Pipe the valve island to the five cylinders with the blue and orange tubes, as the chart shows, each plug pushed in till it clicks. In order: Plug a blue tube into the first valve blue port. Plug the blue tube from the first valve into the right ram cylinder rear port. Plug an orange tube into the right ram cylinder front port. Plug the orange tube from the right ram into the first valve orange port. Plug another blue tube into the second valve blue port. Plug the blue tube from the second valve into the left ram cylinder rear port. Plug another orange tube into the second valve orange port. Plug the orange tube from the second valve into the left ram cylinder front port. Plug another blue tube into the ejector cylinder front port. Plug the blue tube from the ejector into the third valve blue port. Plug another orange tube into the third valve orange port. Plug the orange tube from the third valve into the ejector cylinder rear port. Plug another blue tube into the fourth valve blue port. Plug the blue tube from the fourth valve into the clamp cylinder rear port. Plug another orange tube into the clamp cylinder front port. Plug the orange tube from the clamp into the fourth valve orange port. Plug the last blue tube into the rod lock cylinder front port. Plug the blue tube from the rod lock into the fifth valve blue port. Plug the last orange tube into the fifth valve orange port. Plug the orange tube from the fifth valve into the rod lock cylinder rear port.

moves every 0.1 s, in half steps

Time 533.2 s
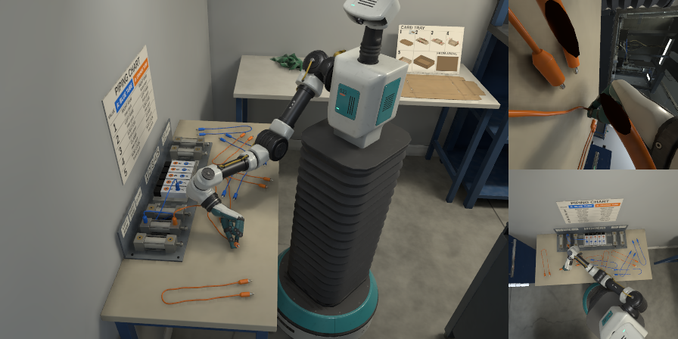C538 R491747463510564424599500512000t513544625i517552626m507545563r490543556l478541551e523701542

hold
R502500500
R502502500
R502502500t504517493i503482492m500500502r500499502l500499501
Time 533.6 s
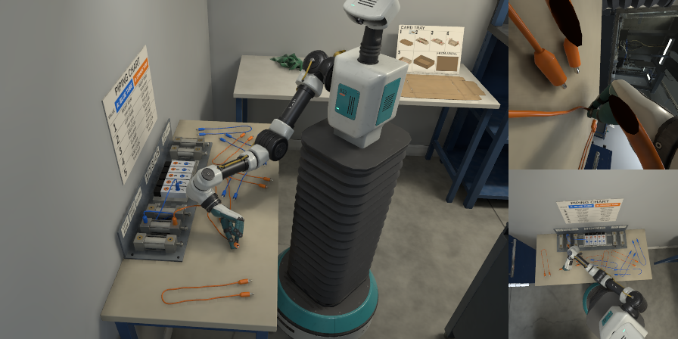C538 R491747463509564424599500512000t513544625i517552626m507545563r490543556l478541551e523700542

Rt502497499i499502499m500499505r500499504l501499505
Rt502485499i498516500m500497509r500496507l501497506
Rt502480500i498519500m500498508r500498507l500499506
Rt501484500i499514500m500499504r500499505
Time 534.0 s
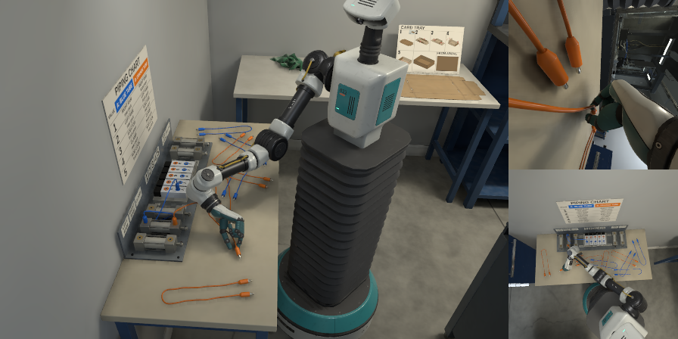C538 R491747463509564424599500512007t515531625i515564625m507542571r490540563l479539557e523700542

Rt500493500i500505500m500500502r500500502l500500502
Rm500501502r500500502
Rr500500501l501500501
hold
Rt500501500i500499500
hold
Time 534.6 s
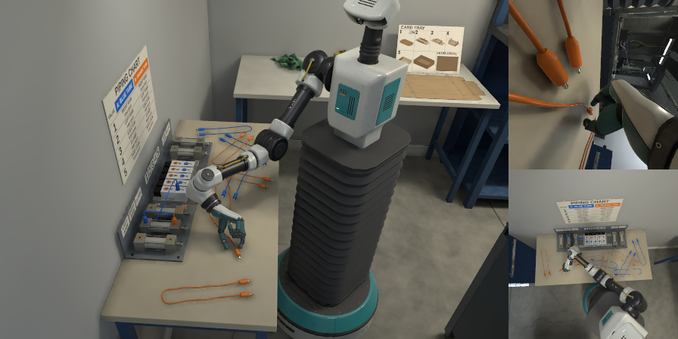C538 R491747463509564424599500512017t515525625i515569626m507543574r490540566l479539560e523700542

hold
R507498493496494500500t500504499i500496499
R512500485494488499500t500511498i501490498m500500498r500501498l500500498
R516500480492486499500t500504499i500496499m499500500r500501500l500500499
R514502482494490501500t501509498i501492498m500500498r500500498l500500498
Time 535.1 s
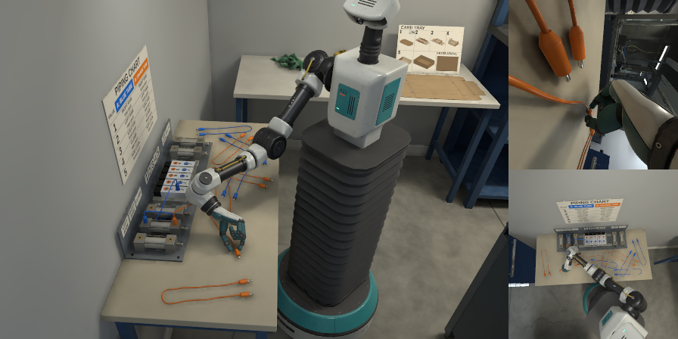C538 R492748461515561422598499518006t515532623i516562624m506543573r490541565l479539558e521696539

R511500489t500495501i499505501m500500501r500500501l500500501
R508498495
R506500499t499493502
R504502500
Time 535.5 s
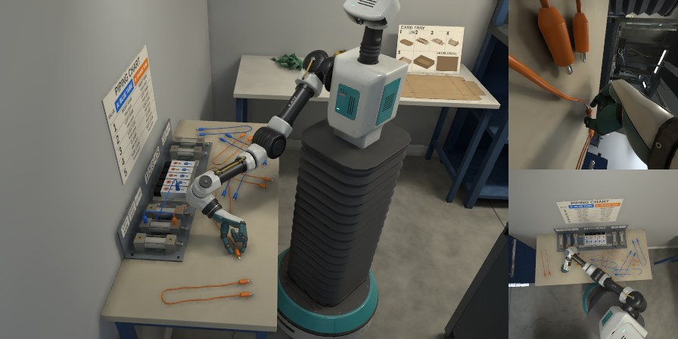C538 R494748459516560422598500520012t515528624i515566625m507543574r490541566l479539559e521695538

R504502500t500499500
hold
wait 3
Rt501505500i500497501
hold
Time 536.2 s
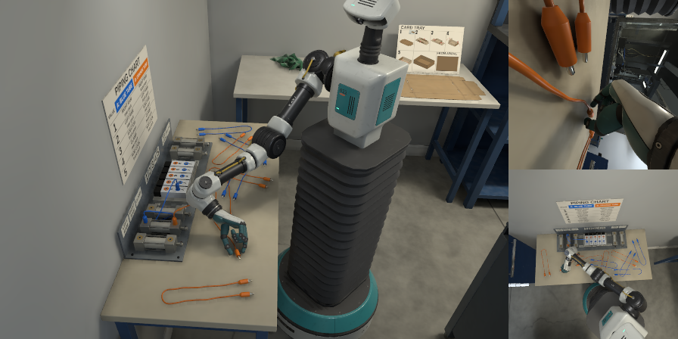C538 R494749459516560422598500520013t514527624i515566625m507543574r490541566l479539559e521694537

Rt501505500i501495500
Rt500505500i501492499
Rt500505500
Rt500505500i501493500
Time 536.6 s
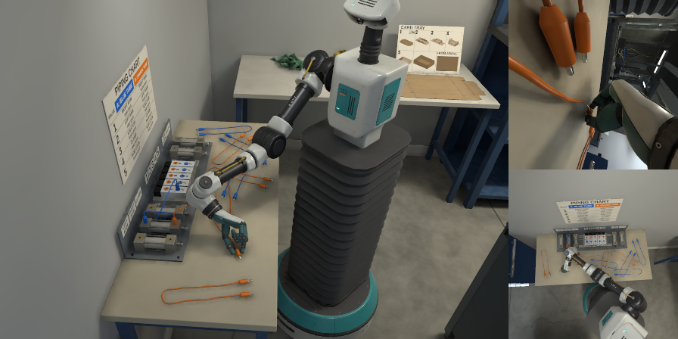C538 R494749459516560422598500520004t515533625i515561626m507543574r490541566l479539559e521694537

Rt501500500i500497500
Rt501509497i502489496m500500499r500500499l500500499
Rt502520492i504480491m500500497r500500497l501500497
Rt503526489i505473487
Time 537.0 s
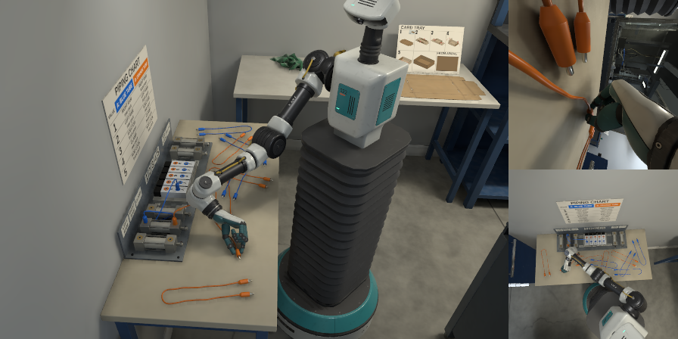C538 R494749459516560422598500520001t515536624i516559626m507543573r490541565l479539558e520694537

Ri505474488m500500497r500500497l501501497
Rm500500497r500500497
Rm500500497l500500498
Rm500500497r500500497l500500498
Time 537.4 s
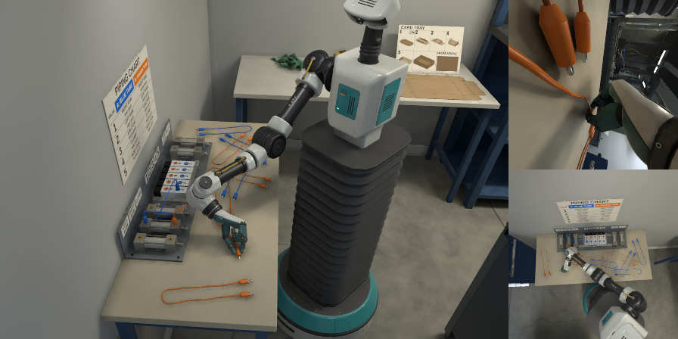C538 R494749459516560422598500520000t515537624i516559625m507544569r490541561l479540555e520694537

hold
Rm500500497r500501497l500501498
Rt501512496i502486495m500500499r500500499l500500499
Rt500501500i500499500m500500501r500500501l500500501
Rt500498500i500502500m500500502
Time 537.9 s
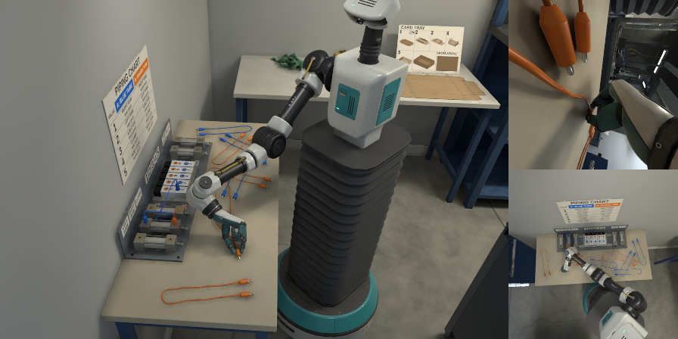C538 R494749459516560422598500520002t515535624i516560626m507544567r490541559l479540553e520694537

Rt500498500i499503500
Ri500503500r500500501
hold
hold
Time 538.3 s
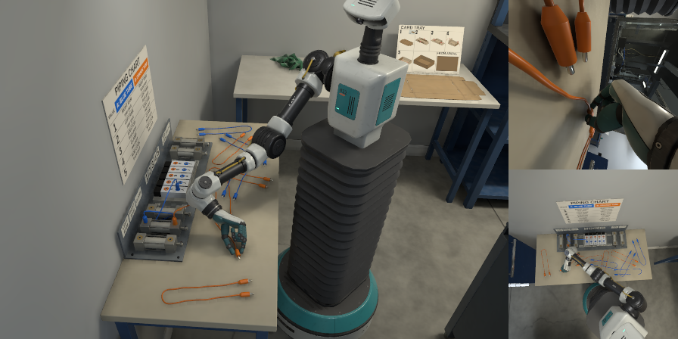C538 R494749459516560422598500520005t515533624i515561625m507544568r490541560l479540554e520694537

hold
R504498500i500502500
R504494498
Ri499503500
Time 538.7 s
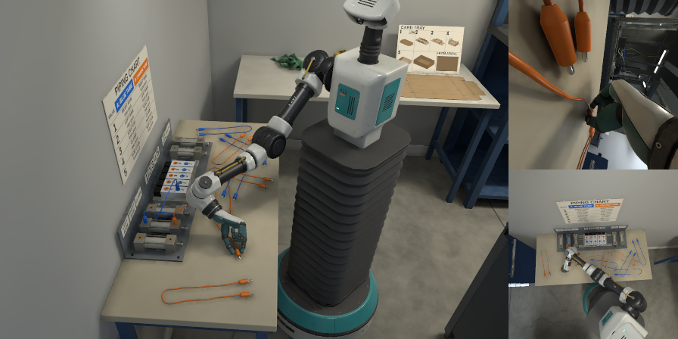C538 R494749459516560422598500520005t515533624i516562625m507544568r490541560l479540554e520694537

hold
Rt500499500i500500501m500500502r500500502l500500502
Rt500504500i500496500m499500506r500500506l500499506
Ri501494500
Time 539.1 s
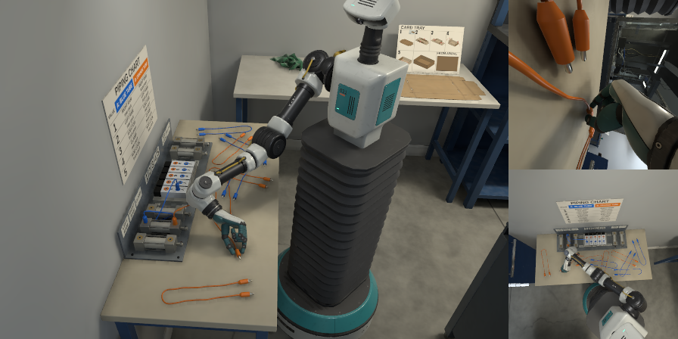C538 R494748459516560422598500520005t515534624i515563626m507544571r490540563l478540557e521694537

Ri501493499
Rt501504499i501494498
Rt501514495i502485495m500500498r500500498l501500498
Rt503524490i504477490m500500497r500500497
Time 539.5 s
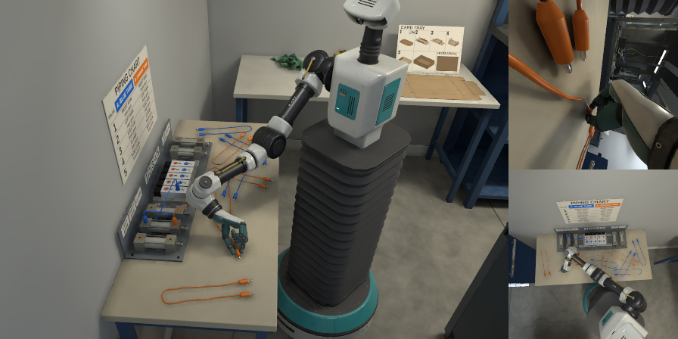C538 R494748459516560422598500520002t515535624i516560625m506544573r490541566l479539559e521694537

Rt503526489i505475489m500500497l501500497
Ri504474488m500500497r500500497l501500497
Rm500500497
Rm500500497r499500497l500500498
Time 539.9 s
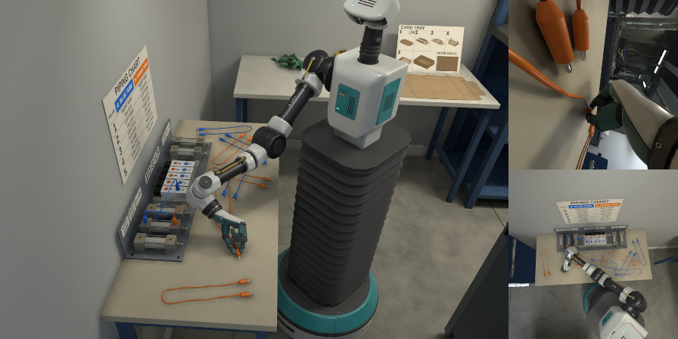C538 R494748459516560422598500520000t515537624i517559625m506544569r491540562l480539556e521694537

Rm500500497r499500497l500500498
R504496502
R502484502t504525489m500500497r500501497l500501498
R498464504
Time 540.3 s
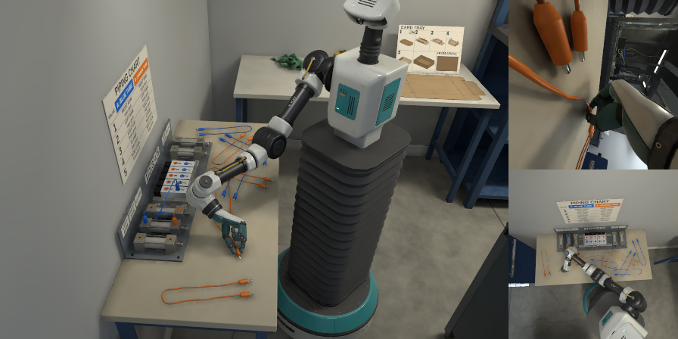C538 R494748459516560422598500520000t515537624i518559626m506544566r490540559l479540553e521695538

R489428509m500500497r500501498l500501498
R482400520502502500500
R477398527508516501500
R475414531516534502500m500501499r500501499l500501499
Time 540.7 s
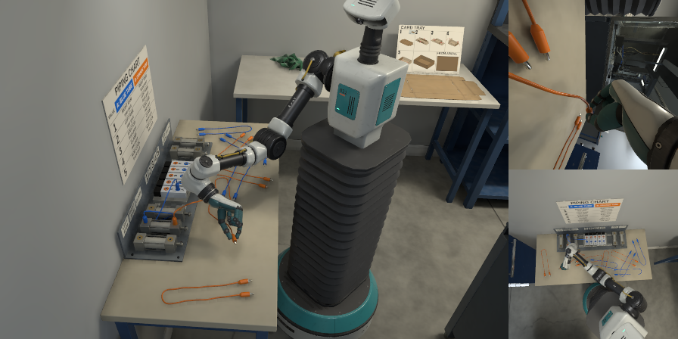C538 R490732462512562423599500516000t515537624i518559626m506544563r490541557l478541551e522699542

R473422533522548502500
R468426538528560499500
R460432543534570496500
R453440547535578492500
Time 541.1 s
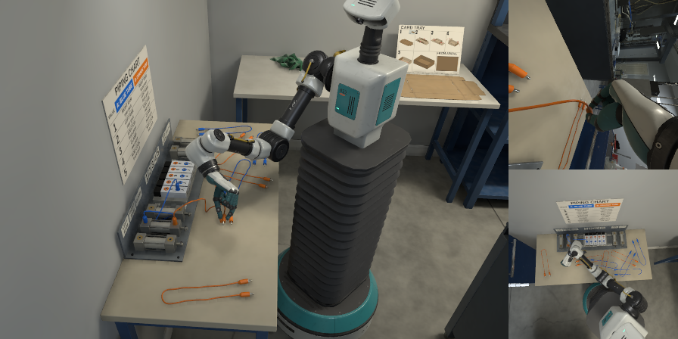C538 R482718470484576437597501477000t515537624i518559626m506545562r490542556l478542551e525705547

R449450548535578488500
R445460548534578484500
R443466549532578480500t505525489r500501500
R441474551527578475500
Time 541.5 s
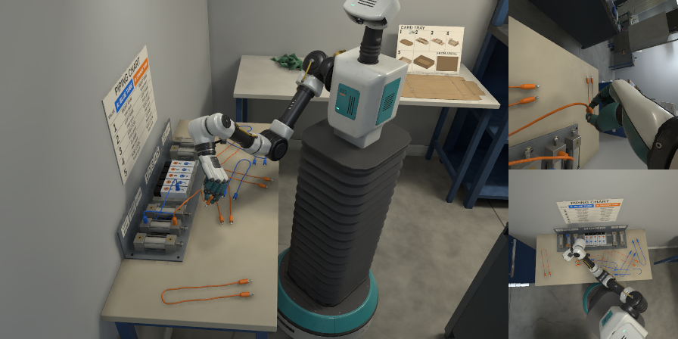C538 R470710481468590470572503431000t516537624i518559626m506545562r490542556l478542551e523704547

R439478553525578471500
R437484553521578470500
R437488553517578468500
R438492555512578466500
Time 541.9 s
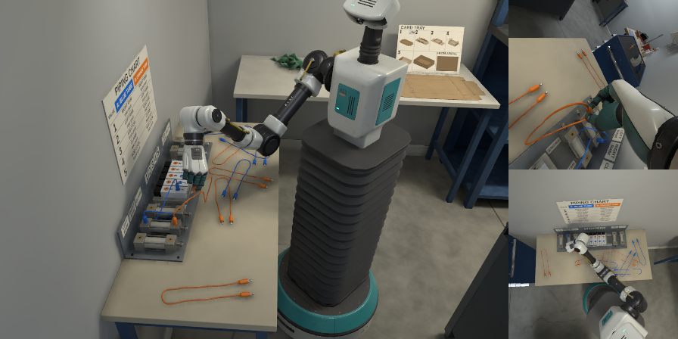C538 R458708493480598499527504404000t517537624i518559626m506545562r490543556l478542551e515700550

R438494555508578465500
R440498555502578464500
R440500555498576464500
R442502557492576465500
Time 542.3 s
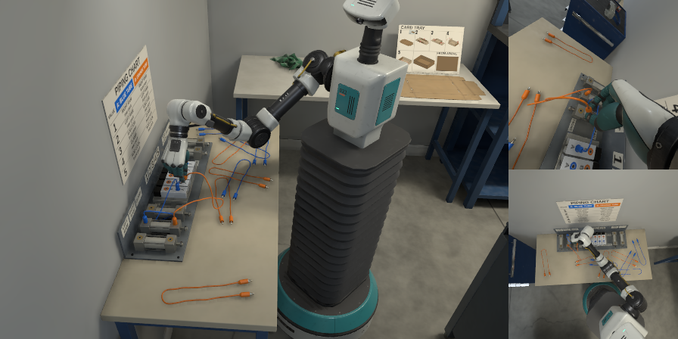C538 R446708505507600505476507403000t517537624i518559626m506545562r490543556l478542551e507696559

R444506557488578465500
R448510556482578468500
R451512552479578470500
R455516551475576473500
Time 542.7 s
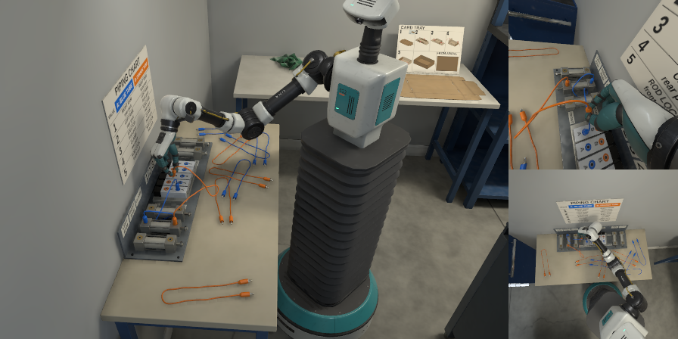C538 R435710515528595484431508428000t517537624i518559626m506545562r490543556l478542551e503696573

R459522549473578477500
R465532546470576481500
R472542541470572485500
R479556532475554489500
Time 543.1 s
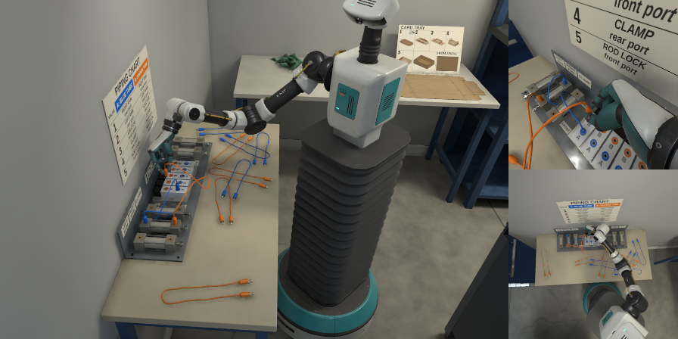C538 R427717523524584452405510469000t517537624i518559626m506545562r490543556l478542551e506702589

R484562522483536494500
R491552511492518499500
R498536504
R502514500
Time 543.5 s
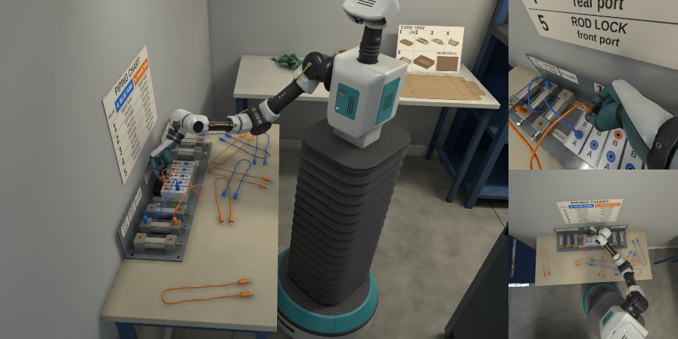C538 R424727526518580442402511484000t517537624i518559626m506545562r490543556l478542551e511705593

hold
R504496500
hold
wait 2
R504498498500500502500
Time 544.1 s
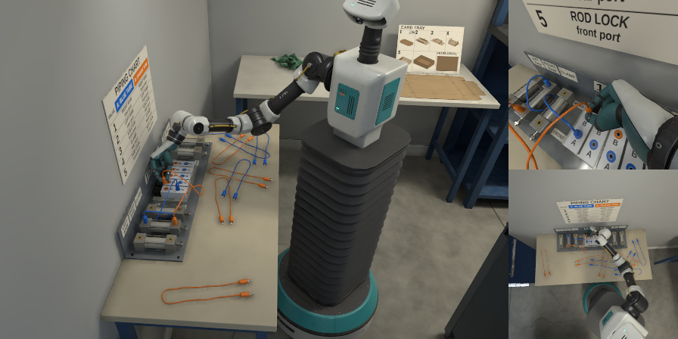C538 R424728526518580442402510484000t517537624i518559626m506545562r490543556l478542551e511706593

R508502497500500504500
R511504495499500506500
R512506497499500506500
R508506497
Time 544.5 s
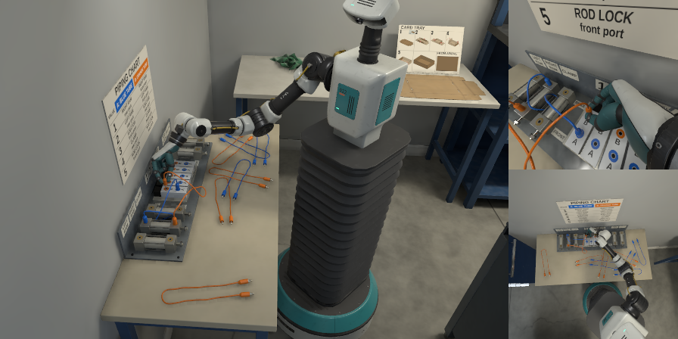C538 R425730525515580442402507484000t517537624i518559626m506545562r490543556l478542551e513707593

R504504500t505525489
R502506500
R502508500
R504508500
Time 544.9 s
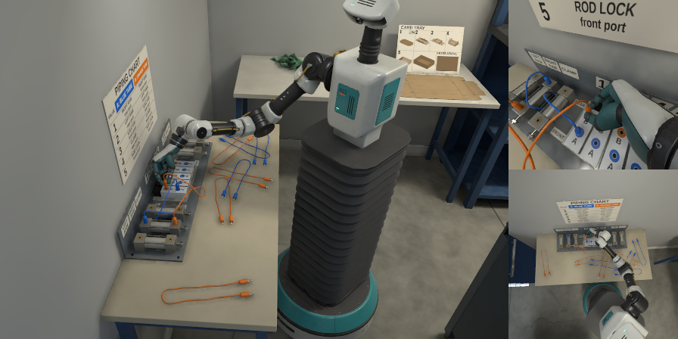C538 R425731525515580442401507484000t520537624i518559626m506545562r490543556l478542551e514708593

R504508500
R506512501t500524489
R502496500500500500500
hold
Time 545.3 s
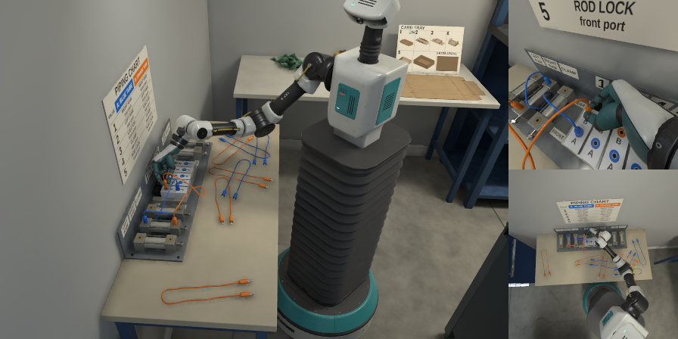C538 R425731525514580441401506484000t521538624i518559626m506545562r490543556l478542551e514708594

hold
hold
hold
Rt499524490i503474488
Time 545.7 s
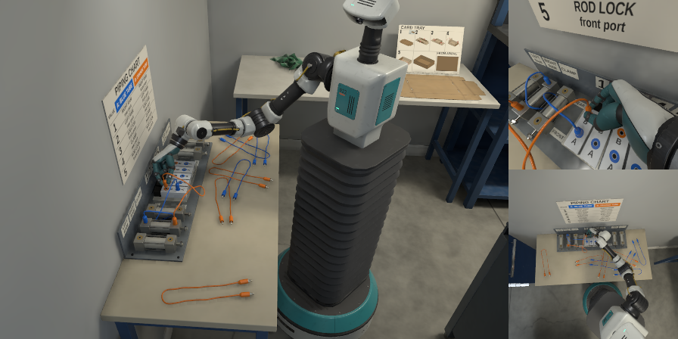C538 R425731525514580442401506484000t520538624i518559626m506545562r490543556l478542551e514708593

hold
R504492500
R504486500502500500500
R502482500
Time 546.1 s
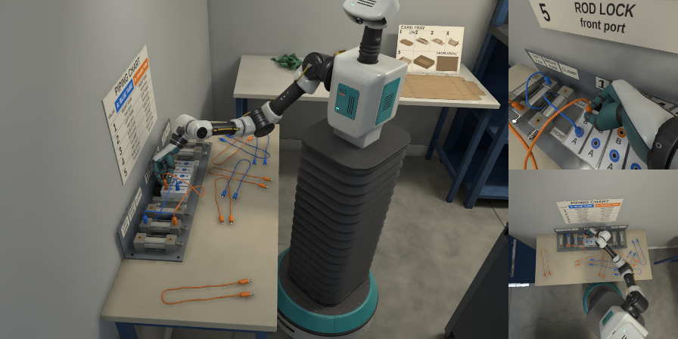C538 R426731525514580442401506484000t520537624i516559625m506545562r490543556l478542551e514708593

R502482500
Rt498524489
hold
R502494500
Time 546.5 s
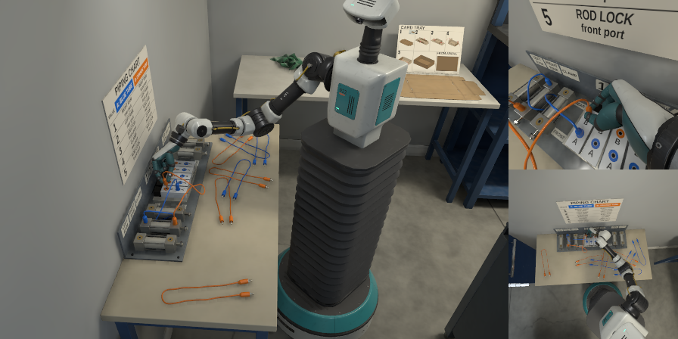C538 R425729525514580442401507484000t519537624i516559625m506545562r490543556l478542551e513707593

hold
hold
hold
hold
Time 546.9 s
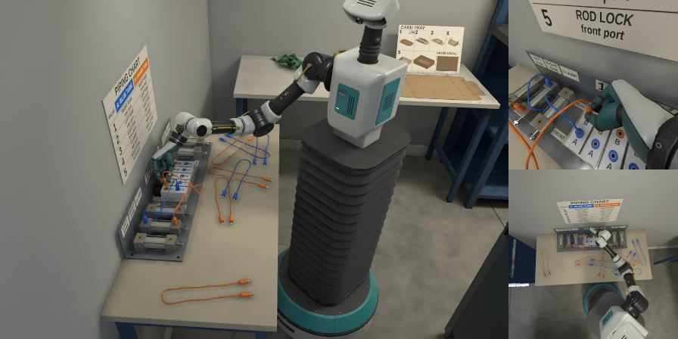C538 R425729525514580442401507484000t519537624i516559625m506545562r490543556l478542551e513707593

hold
R504498500499500506500t498524490
R506498499497500510500
R508500499498500514500
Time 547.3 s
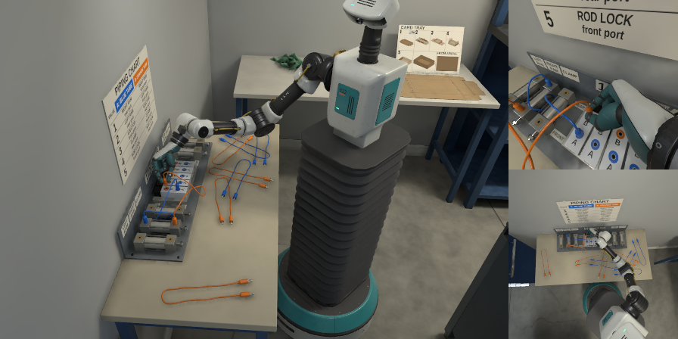C538 R425729525511580441401502484000t517537624i516559625m506545562r490543556l478542551e514708594

R506498499498500514500
R506500501498500514500
R506500499497500512500
R504498500497500508500
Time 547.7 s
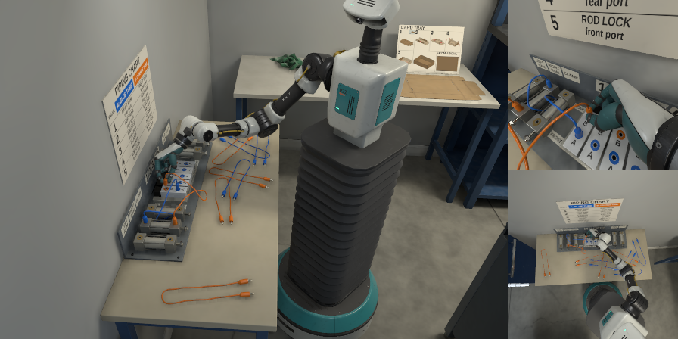C538 R426729525504580440402493484000t515537624i516559625m506545562r490543556l478542551e517710596

R502496500498500504500
R502496500
hold
hold
R502496500499500494500
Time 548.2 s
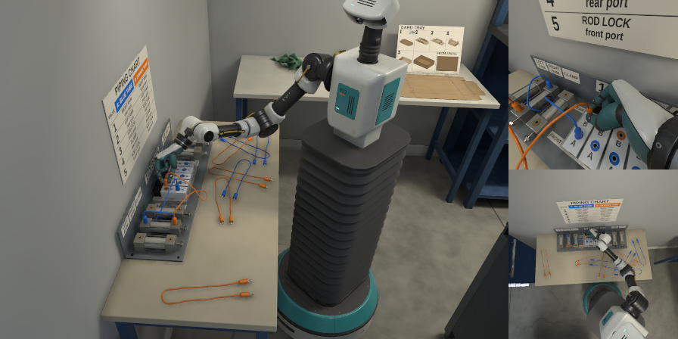C538 R426730525503580440402492484000t515537624i516559625m506545562r490543556l478542551e518711597

R500496498501500490500
R498494498501500488500
R500494498501500488500
R500494500500500486500
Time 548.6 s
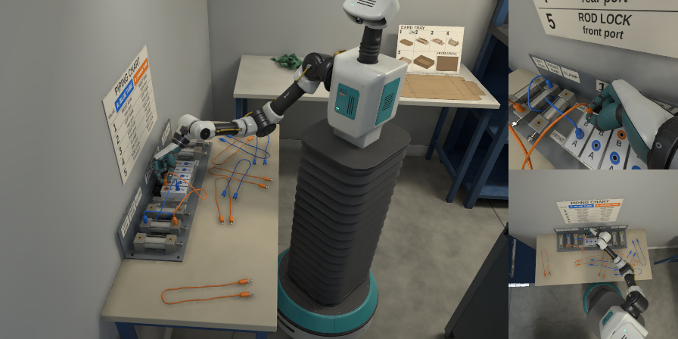C538 R425729525510579440401500484000t515537624i516559625m506545562r490543556l478542551e516709595

R500494500501500488500
R502496500501500492500
hold
hold
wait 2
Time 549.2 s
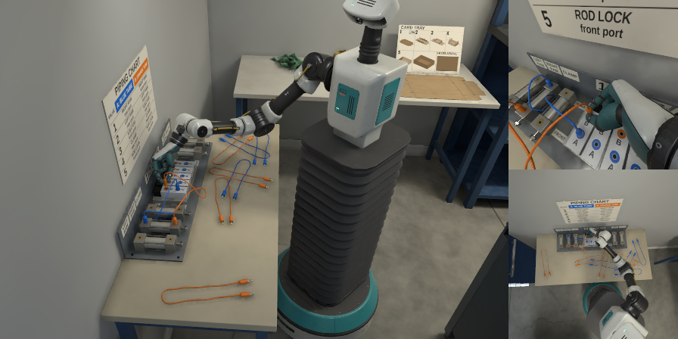C538 R425729525514579440401505484000t515537624i516559625m506545562r490543556l478542551e514708594

R502496500496500500500
R502498500494500501500
R504500500
R504502500
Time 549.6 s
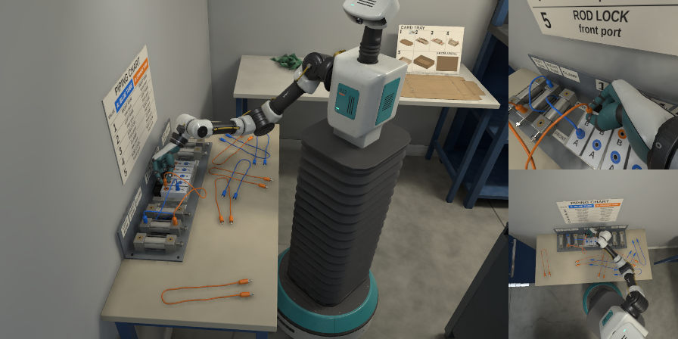C538 R425730525514578438401505484000t515537624i516559625m506545562r490543556l478542551e514708595

R504506500
R502508500
R504508500
R504506500
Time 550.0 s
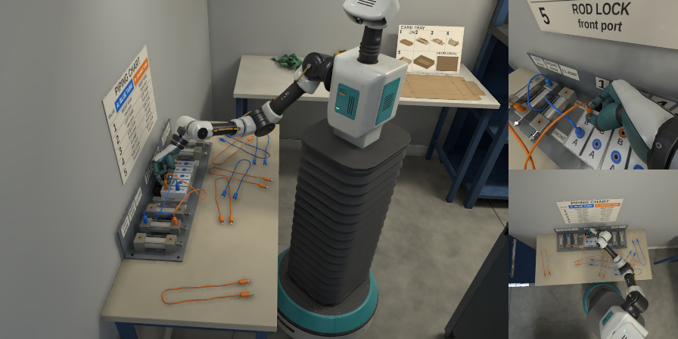C538 R425731525514577438401505484000t515537624i516559625m506545562r490543556l478542551e514708595

R504508500
R504512500
hold
R502496500500500500500
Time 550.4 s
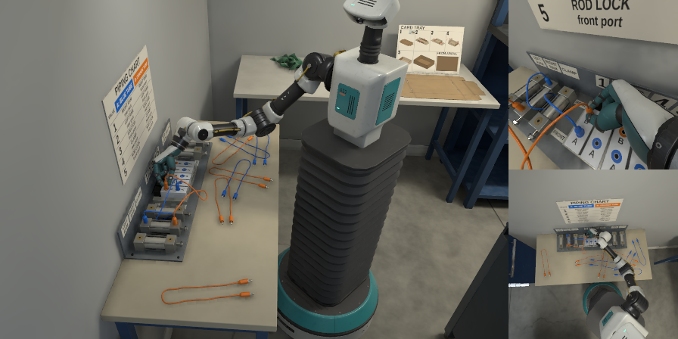C538 R426733525513577438401504484000t515537624i516559625m506545562r490543556l478542551e515709595

hold
Rt502525489
R502494498
hold
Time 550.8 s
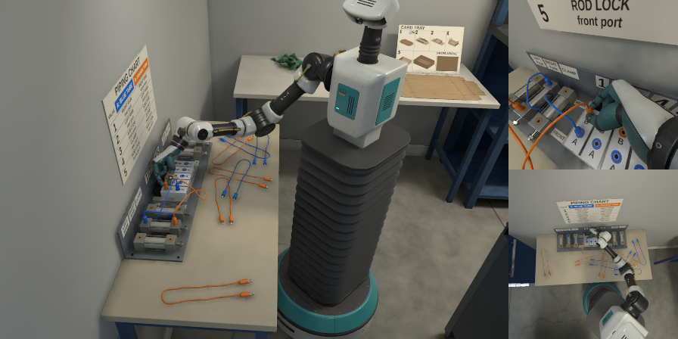C538 R425732525513577438401505484000t515537624i516559625m506545562r490543556l478542551e515709595

hold
R502494500
hold
hold
R504500502t504530486i506470485
